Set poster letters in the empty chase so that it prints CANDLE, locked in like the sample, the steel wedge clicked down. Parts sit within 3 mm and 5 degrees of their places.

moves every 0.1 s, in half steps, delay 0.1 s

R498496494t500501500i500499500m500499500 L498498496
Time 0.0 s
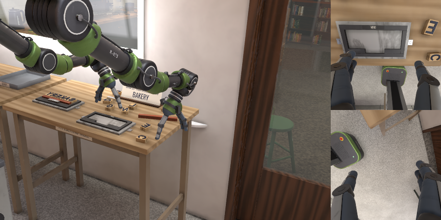C523 R513667591500600502578499563126t500425646i512574647m488574647e481585530 L435663660503600505583500445126t500575645i512426647m488426647e380593590

R494496500502498499500t500509500i500491500m500491500
R490496508506494500500t500512500i500488500m500488500
R478496526516486496500t500511500i500489500m500489500
R465496545526476494500t500510499i500490499m500490499
R447496565537464491500t500511500i500489500m500489500
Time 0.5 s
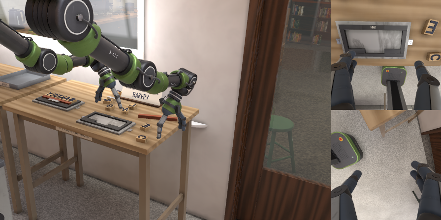C523 R512667593501600505576496565108t500437646i512562647m488562647e480586530 L435663660503600505583500445126t500575645i512426647m488426647e380592590

R431496583547454489500t500511500i500489500m500489500
R418496593553446487500t500512500i500488500m500488500
R408496595554442484500t500511500i500489500m500489500
R399496590554438484500t500501500i500499500m500499500
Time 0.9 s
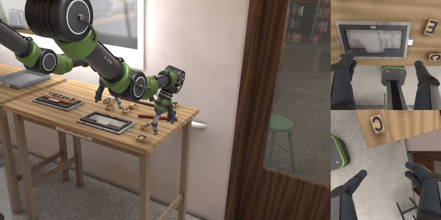C523 R502667606502596529558475577082t500450646i512549647m488549647e471595527 L435663660503600505583500445126t500575645i512426647m488426647e380592590

R391496582551436483500t500515498i500489499m500489499
R382498571551432483500t500504500i500496500m500496500
R376498561551430481500t500516498i500487499m500487499
R370500548548430480500t500497500i500501500m500501500
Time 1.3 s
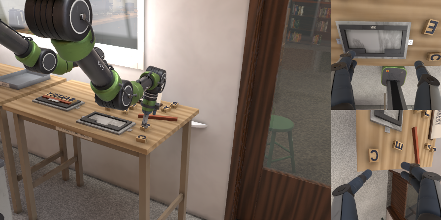C523 R485666621495583555525447581060t500462645i512539646m488539646e461602523 L435663660503600505583500445126t500575645i512426647m488426647e380592590

R368498536547428478500i500502500m500502500
R362498523545428477500t500493501
R359498511542426476500
R358498497539426475500
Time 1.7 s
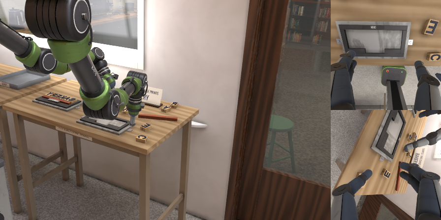C523 R463666629478568570486426566062t500460645i512539646m488539646e452609517 L435663660503600505583500445126t500575645i512426647m488426647e380592590

R359498483539426473500
R361500469537426474500
R362500456536426472500
R366498443533428471500
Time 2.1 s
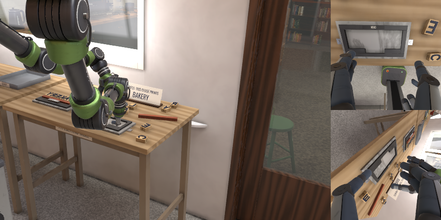C523 R439665628457557570452420536064t500459646i512539646m488540646e444614509 L435663660503600505583500445126t500575645i512426647m488426647e380592590

R368498434532428467500
R375498424531428465500
R382498415529426466500
R389500406528426464500
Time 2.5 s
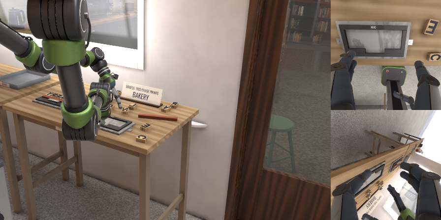C523 R416665618440555559431428497064t500459646i512540646m488540646e439619498 L435663660503600505583500445126t500575645i512426647m488426647e380592590

R397500398528426462500
R406500390529426460500
R414500382529426460500
R425502377528426458500
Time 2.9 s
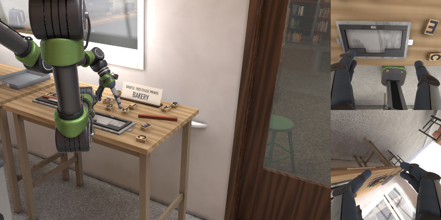C523 R398666602432561540427448456064t500459646i512540646m488540646e437623486 L435663660503600505583500445126t500575645i512426647m488426647e380592590

R434504374529426455500
R448508381527430456500
R462512393525438461500
R474516418520452470500
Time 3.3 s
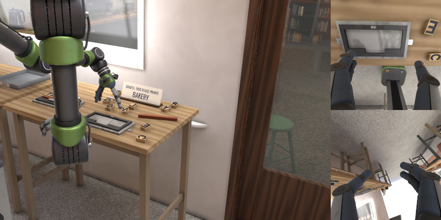C523 R387667581436573523443475422064t500459646i512540646m488540646e438624472 L435663660503600505583500445126t500575645i512426647m488426647e380592591

R485518443515466479500
R492514466508480488500
hold
hold
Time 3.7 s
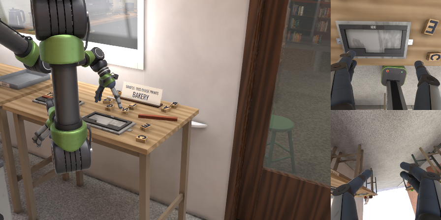C523 R384670570443580516460490409064t500459646i512540646m488540646e440625464 L435663659503600505583500445126t500575645i512426647m488426647e380592591

hold
hold
hold
hold
R500498496
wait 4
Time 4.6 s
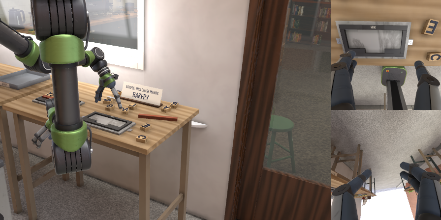C523 R383670569443581516461490408064t500459646i512540646m488540646e440625464 L435663660503600505583500445126t500575645i512426647m488426647e380592591

B501498502
B504494506
B507488511
B509484515
B511480518
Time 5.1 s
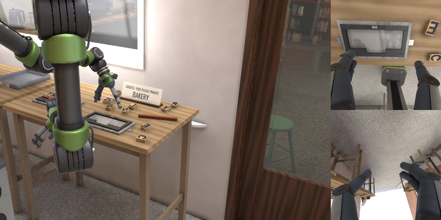C523 R384670569443581515463491408064t500459646i512540646m488540646e444625465 L434663660503600505584500446126t500575645i512426647m488426647e381592591

B514476522
B517471527
B519468531
B522464534
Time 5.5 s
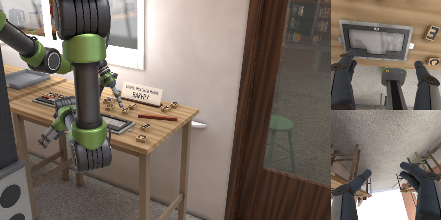C523 R390670568442581511469490405064t500459646i512540646m488540646e456625468 L435663663503600505587500452126t500575645i512426647m488426647e385592590

B524461537
B526457541
B528454544
B530451547
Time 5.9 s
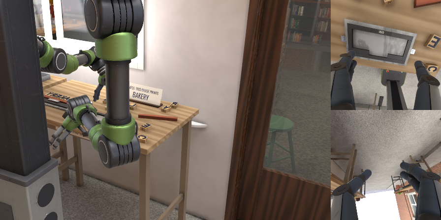C523 R400670568441581505479490403064t500459646i512540646m488540646e476625476 L434663667502600505592500461126t500575645i512426647m488426647e392592589

B532448549
B534446552
B536443554
B537441556
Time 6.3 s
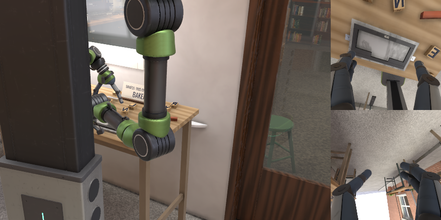C523 R412670570441581496493491401064t500459646i512540646m488540646e501625489 L432663672502600505597500475126t500575645i512426647m488426647e402592589

B538439558
B539438560
B540437561
B541436562
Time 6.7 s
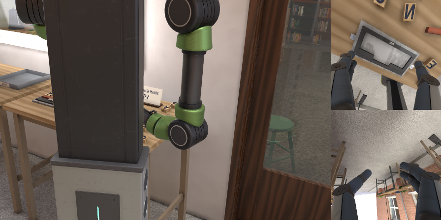C523 R427670574442581486510490401064t500459646i512540646m488540646e527625509 L429663678501600506600500492126t500575645i512426647m488426647e413592591

B541436562
B541435563
B541435563
B542435563
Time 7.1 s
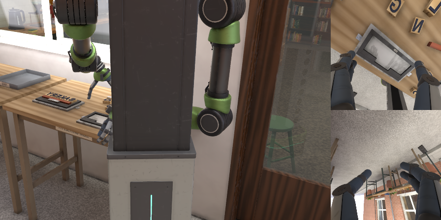C523 R441670581446581476528490405064t500459646i512540646m488540646e552625535 L424663683499600506599500510126t500575645i512426647m488426647e425592595

B542435562
B541436561
B539437561
B539438559
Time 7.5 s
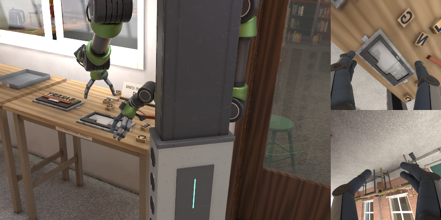C523 R454670590451581466545490411064t500459646i512540646m488540646e571625566 L419663688498600505596500528126t500575645i512426647m488426647e435592602

B538440558
B537442556
B535444554
B533446551
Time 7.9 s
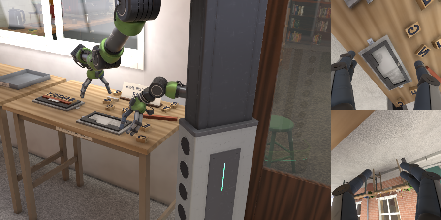C523 R465670601458581459560491420064t500459646i512540646m488540646e584625597 L413663692497600505590500544126t500575645i512426647m488426647e444592609

B531449549
B530452546
B528455543
B526458540
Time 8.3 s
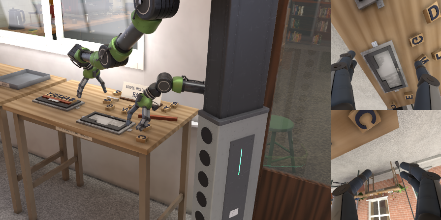C523 R472670612464581453571490430064t500459646i512540646m488540646e590625625 L407663694497600505582500557126t500575645i512426647m488426647e450592616

B523461537
B521465533
B518469529
B516473526
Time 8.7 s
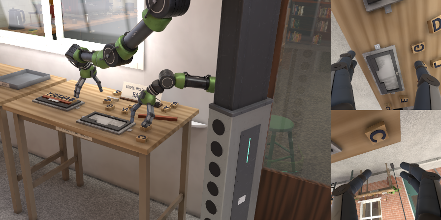C523 R476670621470581449578490438064t500459646i512540646m488540646e593625647 L403663695496600504576500565126t500575645i512426647m488426647e454592623

B513477522
B511481518
B508485514
B506490510
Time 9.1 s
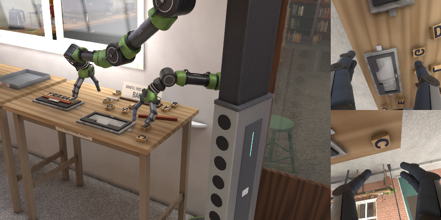C523 R478670626473581447582490443064t500459646i512540646m488540646e593625660 L400663695496600504571500570126t500575645i512426647m488426647e456592627

B503494505
hold
hold
hold
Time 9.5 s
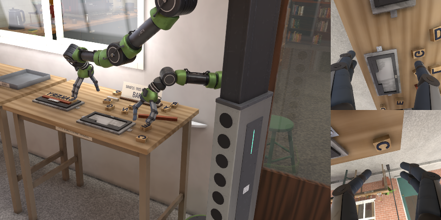C523 R479670628474581447583490445064t500459646i512540646m488540646e593625664 L400663695496600504570500572126t500575645i512426647m488426647e457592628

hold
hold
hold
R504508498
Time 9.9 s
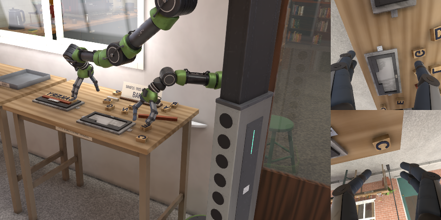C523 R479670627474581447583490445064t500459646i512540646m488540646e593625664 L400663695496600504570500572126t500575645i512426647m488426647e457592628

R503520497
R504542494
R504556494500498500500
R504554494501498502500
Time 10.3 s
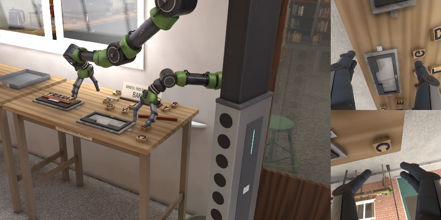C523 R479673627474581447583490445064t500459646i512540646m488540646e593625664 L400663695496600504570500572126t500575645i512426647m488426647e457592628

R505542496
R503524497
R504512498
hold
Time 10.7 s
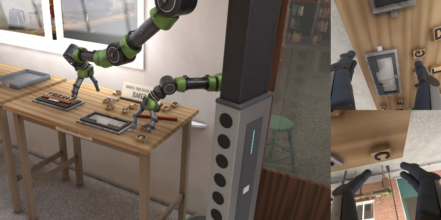C523 R479681626474581447584491446064t500459646i512540646m488540646e593625664 L400663695496600504570500572126t500575645i512426647m488426647e457592628

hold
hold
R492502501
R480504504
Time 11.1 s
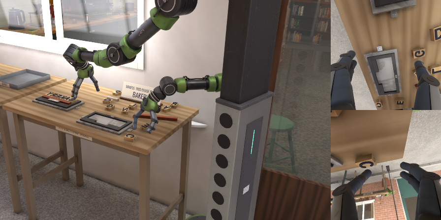C523 R479681626474581447584491446064t500459646i512540646m488540646e593625664 L400663695496600504570500572126t500575645i512426647m488426647e457592628

R457508507
R443512509500498500500
R444512506
R455508506
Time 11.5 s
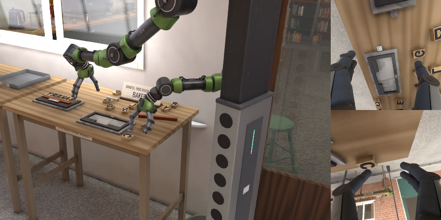C523 R473683627474581447584491446064t500459646i512540646m488540646e587625662 L400663695496600504570500572126t500575645i512426647m488426647e457592628

R476504504
hold
R500500500
hold
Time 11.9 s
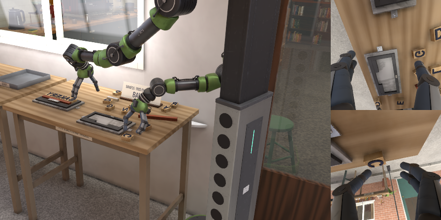C523 R467684628475581447584491447064t500459646i512540646m488540646e581624662 L399663695496600504570500572126t500575645i512426647m488426647e457592628

hold
hold
R496498500
R489498500
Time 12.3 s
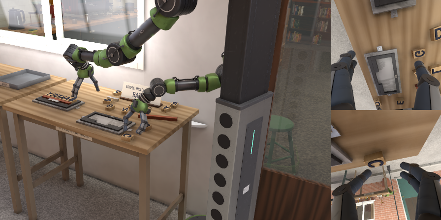C523 R467684628475581447584491446064t500459646i512540646m488540646e581624662 L400663695496600504570500572126t500575645i512426647m488426647e457592628

R477498501500498500500
R468498502
R468498502
R477500503500498500500
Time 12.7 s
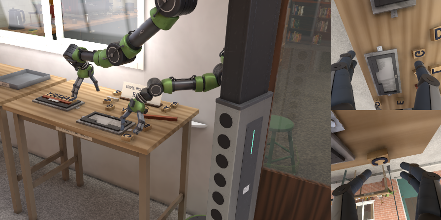C523 R463684628475581446584491447064t500459646i512540646m488540646e577624661 L400663695496600504570500572126t500575645i512426647m488426647e457592628

R487498501
hold
R500498500
hold
